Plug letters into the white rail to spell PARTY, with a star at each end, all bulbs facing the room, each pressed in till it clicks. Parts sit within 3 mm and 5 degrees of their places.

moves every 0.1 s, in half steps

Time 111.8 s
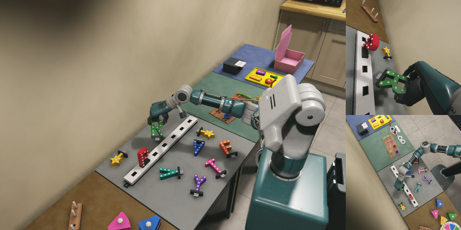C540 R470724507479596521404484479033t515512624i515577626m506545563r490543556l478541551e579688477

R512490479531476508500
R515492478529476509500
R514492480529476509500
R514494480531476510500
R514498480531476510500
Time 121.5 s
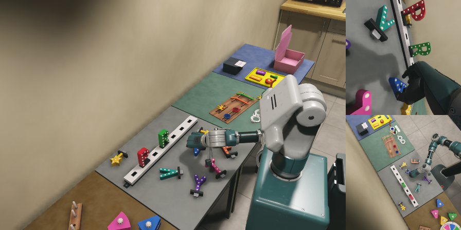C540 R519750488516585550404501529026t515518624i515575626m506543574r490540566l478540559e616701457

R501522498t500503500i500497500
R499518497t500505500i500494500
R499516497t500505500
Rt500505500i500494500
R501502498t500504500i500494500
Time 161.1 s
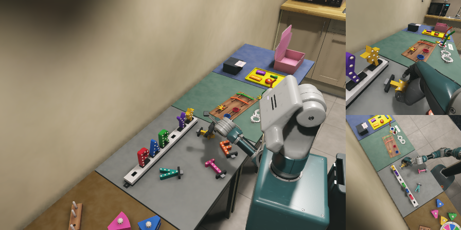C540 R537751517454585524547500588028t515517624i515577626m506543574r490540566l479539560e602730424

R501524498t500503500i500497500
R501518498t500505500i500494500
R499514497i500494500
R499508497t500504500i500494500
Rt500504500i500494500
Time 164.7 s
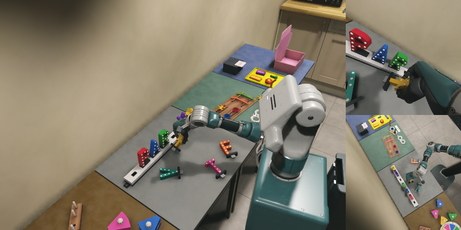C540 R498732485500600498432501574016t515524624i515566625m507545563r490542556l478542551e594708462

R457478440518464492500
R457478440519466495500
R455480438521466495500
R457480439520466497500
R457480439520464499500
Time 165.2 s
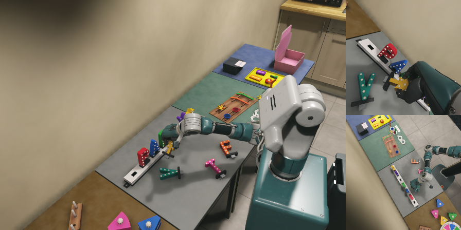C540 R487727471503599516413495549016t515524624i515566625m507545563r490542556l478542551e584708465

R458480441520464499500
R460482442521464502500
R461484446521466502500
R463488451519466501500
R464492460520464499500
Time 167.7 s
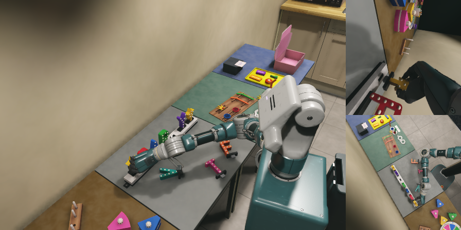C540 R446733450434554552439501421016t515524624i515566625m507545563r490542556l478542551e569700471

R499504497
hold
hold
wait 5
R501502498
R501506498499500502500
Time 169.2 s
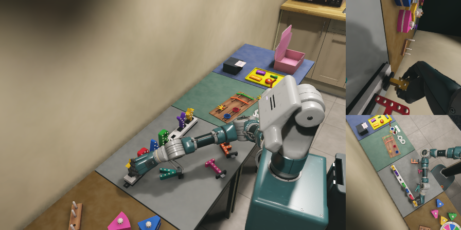C540 R445737450433553552439500421016t515525624i515566625m507545563r490543555l478542551e569702469

R501510498
R501504498
hold
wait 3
Rt500506499i501494499
Rt500499500i500499500
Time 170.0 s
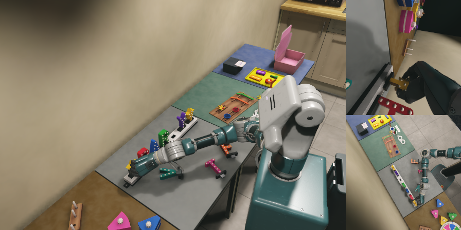C540 R445739450433553552439500421016t515525624i515566625m507545563r490543555l478542551e569703469

Ri500501500
Rt500499500i500502500
Rt500498500i500502500
Rt500497500i500502500
Rt500494500i500507500m500499504r500499504l500499503
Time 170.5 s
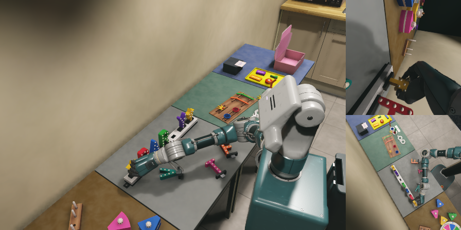C540 R445739450433553552439500421020t515522624i515569625m507545563r490543555l478542551e569703469

Rt500496500m500498507
Rm500498507r500498507l501498506
Rm499500506r500499503
Rm499500505r500500502l500500503
Rr500500502l500500502
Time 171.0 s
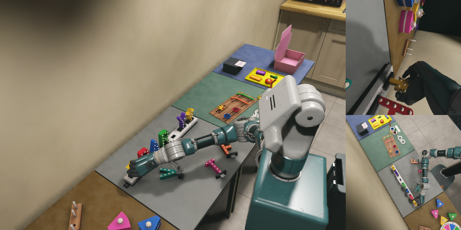C540 R445739450433553552439500421027t515518624i515576626m506543572r490541562l478540557e569703469

R501500496m500500502
Rr500500502
R505500493r500500502l501500501
R510498491
R518498486
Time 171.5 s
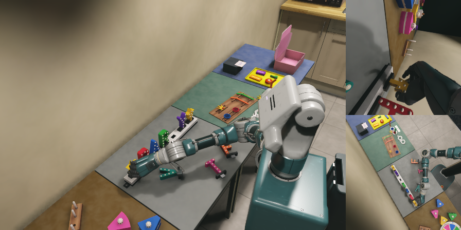C540 R446739449433553552439500421027t515517624i515576626m506543574r490541565l479539559e570703469

R528496478
R536490478497502497500t500505500i500494500
R544482487493504491500
R553480497488504482500i500494500
R562484507481506476500t500504500
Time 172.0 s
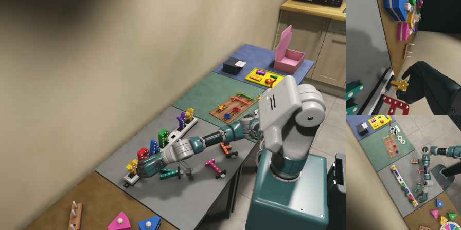C540 R457736446439561550437500422019t515522624i515570626m506543574r490541565l479539559e576700471

R568490511477508472500i501495499
R570494514475510471500t500501500i500499500
R570496514473510470500t500501500
R569498516473508470500
R569500516473508470500
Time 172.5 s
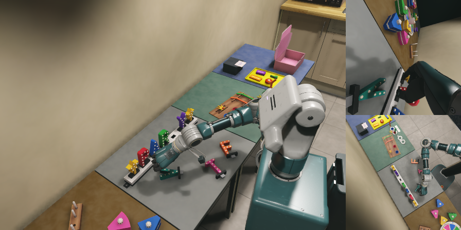C540 R476736450461584537432500427016t515524624i515569626m506543574r490541565l479539559e585685479

R569500516472508472500
R569502516472510472500
R568502518472510472500
R569504516472508472500
R571504517470508471500
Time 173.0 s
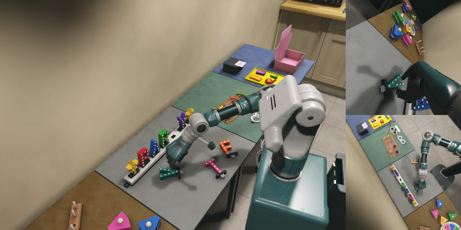C540 R494737454485597517426500432016t515525624i515569626m506543574r490541565l479539559e594671481

R571504517470510473500
R568504518470510473500
R569506516469508475500
R569508516469508475500
R571508517469510475500
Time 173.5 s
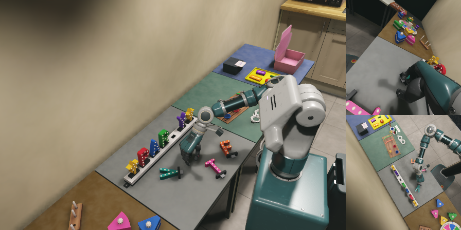C540 R512739459507599491421500438016t515525624i515569626m506543574r490541565l479539559e601661481

R570508518469510475500
R568508518468510477500
R564510516469508480500
R561510515471508480500
R553510512475506482500
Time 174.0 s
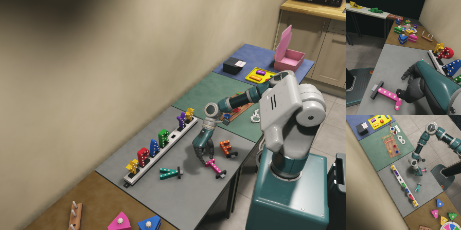C540 R529741462524590464417500445016t515525624i515569626m506543574r490541565l479539559e604656480

R544512508480506486500
R533516504487504491500
R523514502491502495500
R511508500495500496500
hold
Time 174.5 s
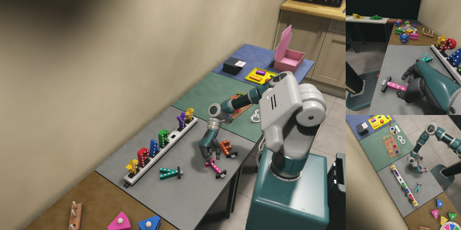C540 R536744464529584455416500446016t515525624i515569626m506543574r490541565l479539559e604657480

hold
hold
hold
R499510497
R499522497502500501500
R499528497
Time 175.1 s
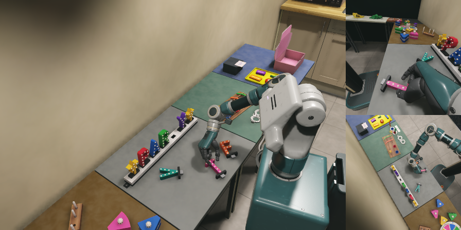C540 R535747464529585455416500446016t515525624i515569626m506543574r490541565l479539559e603659481

R501528498
R501526498
R501522496t500502500i500496500
R501518498t500505500i500494500
R501514498i500494500
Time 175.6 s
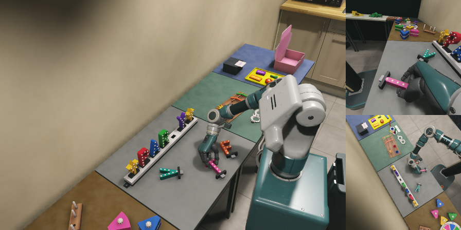C540 R535753464529585455416500446011t515528624i515565626m506543574r490541565l479539559e602663481

Rt500504500i500494500
R501502496t500504500i500494500
Rt500504500i501494500
Rt500504500i501493500
Rt500500499i500497499
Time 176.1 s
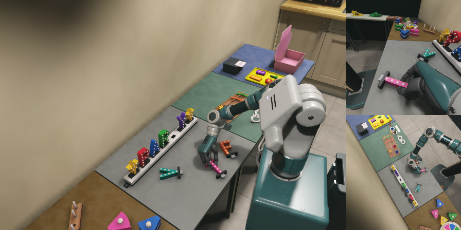C540 R535753464529585455416500446004t515532625i516558627m506543574r490541565l479539559e602664481

Rt500504499i501494498m500500499
Rt501510497i502491496m500500497r500500498l500500498
Rt501513497i502489496r500500497
Rm500500497l501500497
Ri501489496m500500497r500500497
Rm500500497r500500497l501500498
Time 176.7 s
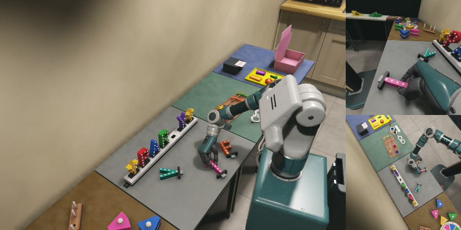C540 R535754464529585455416500446002t515533624i516557626m506544570r490541562l479540556e602664481

R498488499504502501500m500500497l500500498
R492468503509502504500m500500497r500500497l500500498
R486454509516504508500
R481450516525508512500t502512496m500500497r500501497l500501498
R477454521531510514500
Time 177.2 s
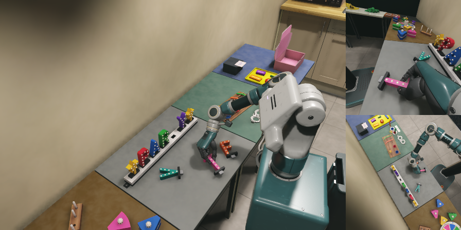C540 R532746466523590464414501449003t515533624i516557626m506544566r490541558l479540553e604655480

R474458522535512514500m500500497l500501498
R472462522536512512500
R471460521536512512500t502511497m500501498r499501499l500501499
R471460521536512512500
R472462522536512512500
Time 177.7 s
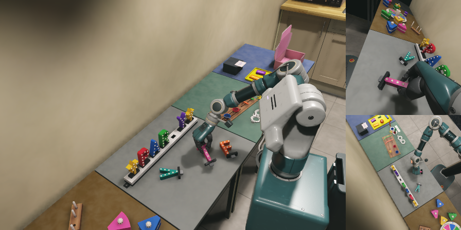C540 R525737473510599492409506459003t515532624i516557626m506545563r490542556l478542551e607641478

R472464522536510512500e503466493
R470466523535508514500
R469470525534504517500
R471476525533500521500
R472480523531494525500
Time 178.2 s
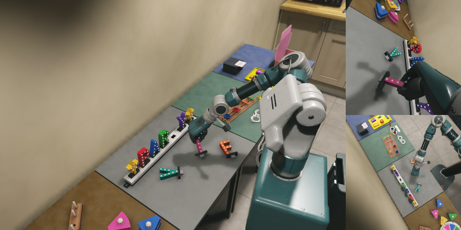C540 R517729481497598522406504466003t515532624i516557626m506545563r490542556l478542551e607633477

R474484522529490526500
R476488523526486527500
R476490523523484528500
R476492523524482526500
R476492523524482526500
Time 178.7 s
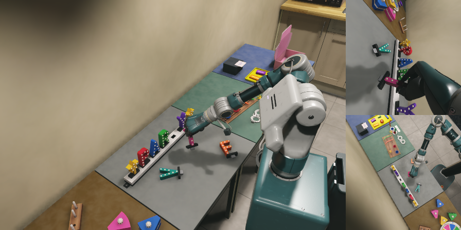C540 R509726489471587540411491455003t516532624i516557626m506545563r490542556l478542551e610637476

R475492527525480525500
R472494528526480523500
R470498533528478517500
R465500536527476515500
R465506540526474510500
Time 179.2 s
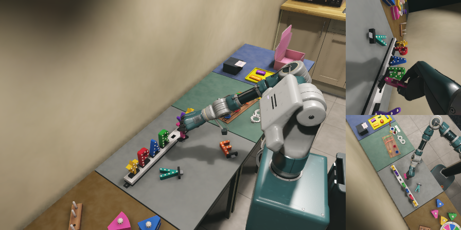C540 R500724498448569550424488437003t516532624i516557626m506545563r490542556l478542551e609644478

R463508539526476510500
R468508539525478507500
R472508534522482509500
R479512526517486506500
R483516517510490506500
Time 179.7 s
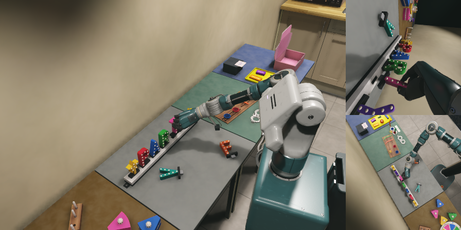C540 R492727507434555551437496423003t516532624i516557626m506545563r490542556l478542551e604655480

R490516509507494503500
R497512503
R500504500
R501500498
hold
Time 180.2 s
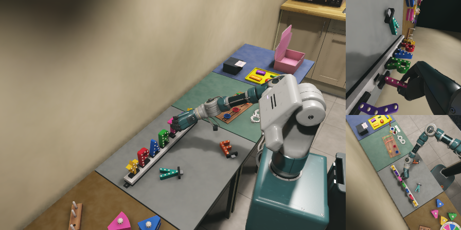C540 R490729509432553551439498421003t516532624i516557626m506545563r490542556l478542551e603660481

hold
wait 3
Rt501512496r500501499
hold
hold
R503502499504498500500
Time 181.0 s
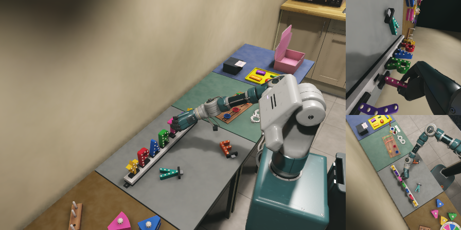C540 R490729509432553551439498421003t516533624i516557626m506545563r490543556l478542551e602660481

R503506499506496500500
R501508498
R501510498
R501512496
R501514496
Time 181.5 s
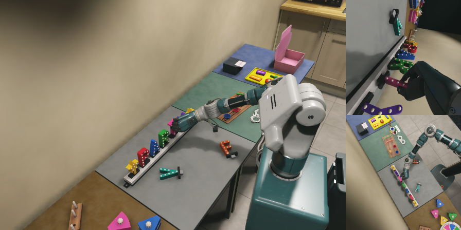C540 R490732509431551551440500420003t516533624i516557626m506545563r490543556l478542551e602662481

R501512498
R501510498
hold
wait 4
Rt500506498i501494498
Rt500499500i500499500
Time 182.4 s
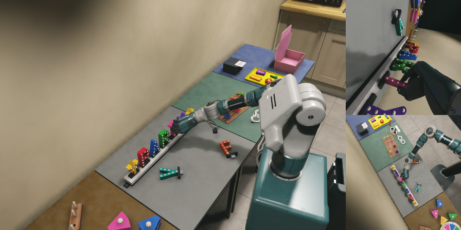C540 R490734509431551551440500420003t516532624i516557626m506545563r490543556l478542551e602664480

Ri500501500
Rt500499500i500502500
Rt500499500i500502500
Rt500498500i499503500
Rt500494500i499509500m500499504r500499504l501498502
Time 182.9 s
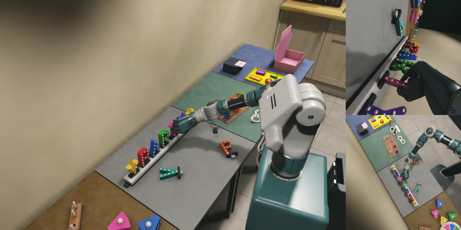C540 R490734509431551551440500420007t516530624i516560626m506545562r490543556l478542551e602664480

Rl501497503
Rt500498500m500499508r500498507l500498505
Rm500500505
R501500496m500501504r500500503l501500503
R503500497m500500502r500500502l501500502
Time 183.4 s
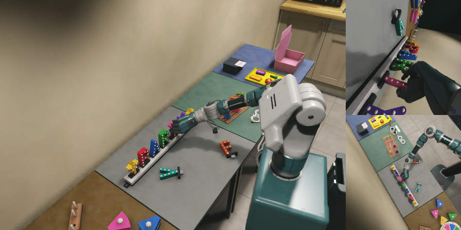C540 R490734509431551551440500420015t516526624i515568626m506544570r490541563l478539557e602664480

R507498494m500500502r500500502
R510498491m500500502l500500502
R517498485m500500502r500500502
R526498478
R524486471498498499500t499504500i500493499m500500501
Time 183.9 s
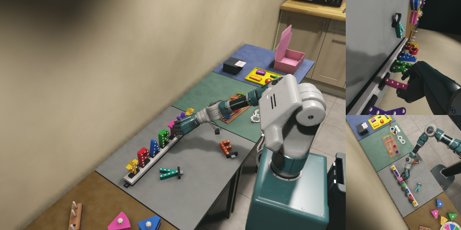C540 R493734507431551551440500420015t516526624i515568626m507544573r490541566l478539559e603660480

R513472462491494496500
R495460453482490495500t500504500i501494500
R481462443472486494500t500504500i500497500
R470464439468486494500
R468468438466486493500t500503499i500496499r500500499
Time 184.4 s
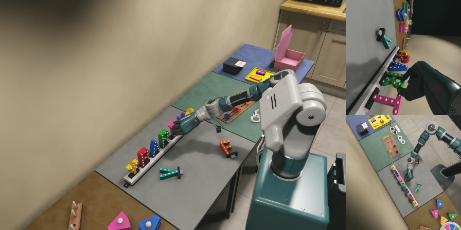C540 R491727495430561536447488416005t515532624i515561625m507544574r490541566l478539559e604655481

R465468440464488493500t500501500i500499500r500499500
R463470441462490492500t500502500i500498500
R457472445463496490500t501505499i501494498m500500498r500500498l500501499
R452474452462502487500t500500501i500501500m500500501r500501500l501500500
R449476459465506484500t500498501r500500501
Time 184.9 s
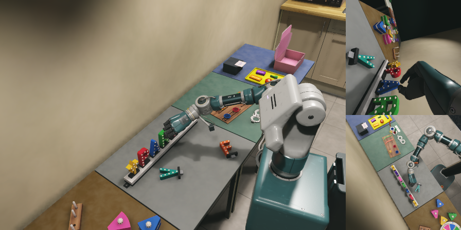C540 R481720480433574510450466420000t516536624i516556624m507544573r490540565l479539559e599666481

R447478465467510481500r500500501l500500501
R448480467470512478500
R448480469470514478500
R446484468472516478500i500501500
R445488466474520479500
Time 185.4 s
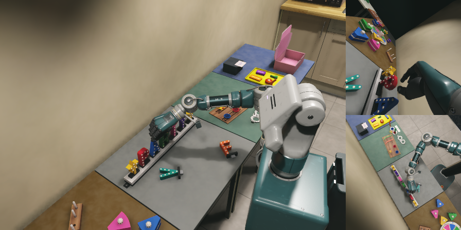C540 R468716471448585494436457437003t515533625i516560625m507544575r490540566l478539560e587673482

R444492461476522478500
R445494459478524479500
R445496459480524479500
R447500458482524480500
R452502462483524483500
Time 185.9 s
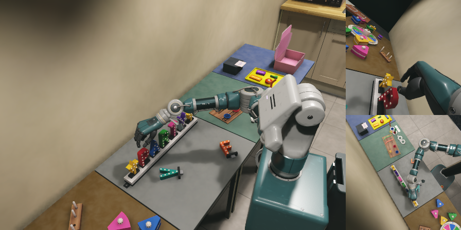C540 R454715461463592486418461459004t515533625i516560625m507544575r490540566l478539560e572673483

R460504465486522486500
R468506473488516487500
R474508477491512490500
R482508485494508493500
hold
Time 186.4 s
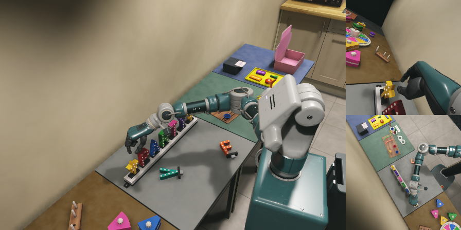C540 R446717455471594481409466474004t515533625i516560625m507544575r490540566l478539560e563674482

hold
hold
R501498496
Ri500501500
Rt514506499i499512502m499500502r500500501
Rt537521491i500541499m498511532r500500517l501499506
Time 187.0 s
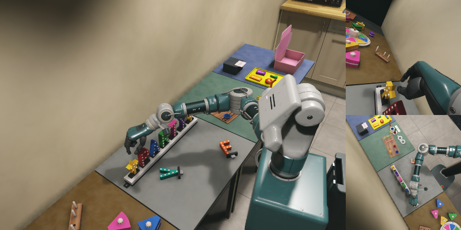C540 R446718455471594481409467474004t519534625i516563626m506544575r490540566l478539560e563674482

Rt547538476i502563486m496555551r496527548l497508530
Rt534550462i509562475m497599527r493578545l486542543
Rt504552456m500595492r493597514l479576522
Rt488536471i508517486r497574483l483568498
Rt492516486i504507493m502511492r500526487l494535487
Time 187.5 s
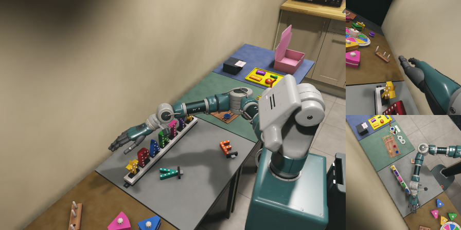C540 R446717455471594481409467474028t561600576i524638603m504648607r483634608l459607598e563674482

Rt497501501i499493506m500492507r500504497l500509493
Rt499485510i492463524m499452521r501478513l501498502
Rt490471514i491430527m500411500r504428510l507463512
Rt478459508i495420513m502412466r507407474l515429494
Rt469456498i499449501m503448450r505433452l516433466
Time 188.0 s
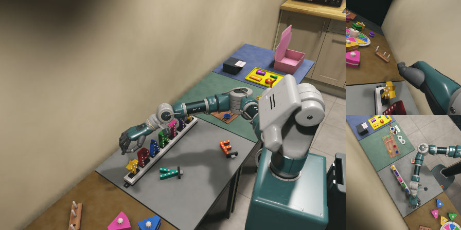C540 R446718455471594481409467474000t546577588i516574629m504559609r487565612l473575603e563674482

Rt477469494m502484466r503475454l505464461
Rt487485495i500496499l504492476
Rt494495497i500499500l504500493
R501502496t498499498i500498499m500500499l501500495
R501518496t498498499i500497499
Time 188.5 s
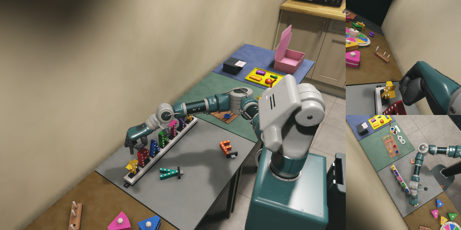C540 R446718455471594481409466474000t524545583i517549625m506543575r490540566l478538562e563674482

R501534496500502500500t497499498
R501544496i500499500
R501542498
R501538496t500500499
R501532498
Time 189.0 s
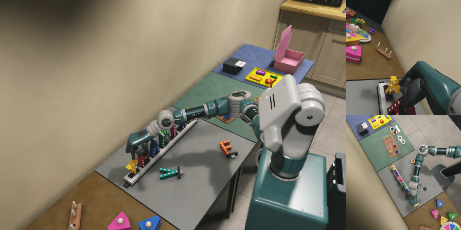C540 R446727455471594481409467475000t521544581i517548625m506544575r490540566l477538560e562678480

R501526496
R501520496
R502518494
R503526493i500501500
R503536493
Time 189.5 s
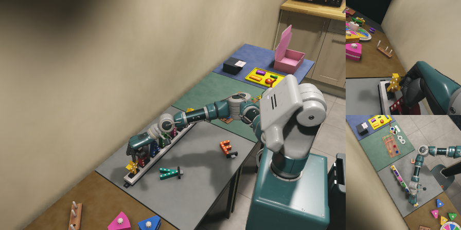C540 R446731455469593481410465476000t521544580i517546624m506544575r490540566l477538560e562680480

R503542493i500502501
R505542491i500501500
hold
Ri500502501
Ri500502501
hold
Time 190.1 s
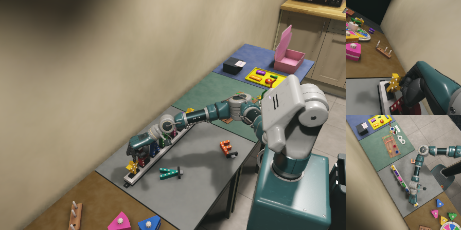C540 R446731455467593481410464476000t521544580i518546624m506544575r490540566l477538560e562680480

R504542491i499504501
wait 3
R502518494
R503496497
R501468498i499505502
R503442499
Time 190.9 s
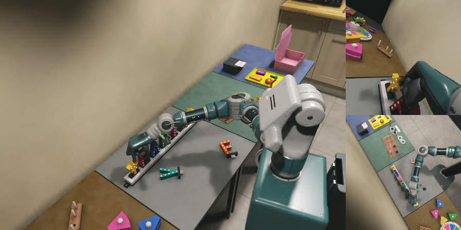C540 R446730455471594481409467475000t521544580i517547624m506544575r490540566l477538560e562679480

R518438515502504501500i499503501
R533458530500508500500i500499500
R539482543500510500500
R536496540500510500500
R527510530500508500500
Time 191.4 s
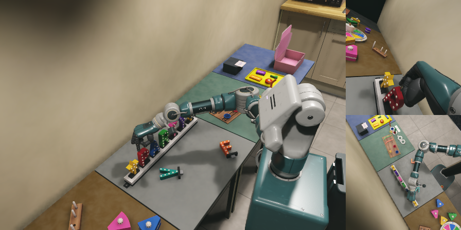C540 R452721463469594483408466481000t521544580i517548625m506544575r490540566l477538560e570673483

R517520517
R508524507500502500500
R504520501
R504520495
R506524496
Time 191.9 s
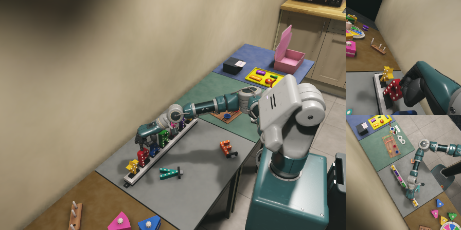C540 R455725466468593484408465483000t521544580i517548625m506544575r490540566l477538560e573674483

R504532495
R504540495
R504542495i500499500e496506499
hold
hold
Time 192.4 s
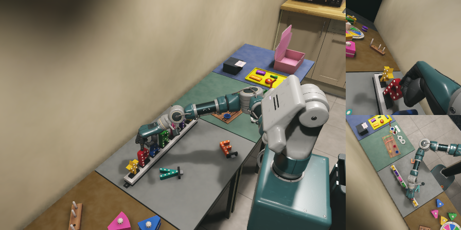C540 R455725466466593484408463484000t521544580i517549625m506544575r490540566l477538560e573674483

hold
hold
R500518496
R501498498
R508482512500502494500
R522470526501506498500i500499500
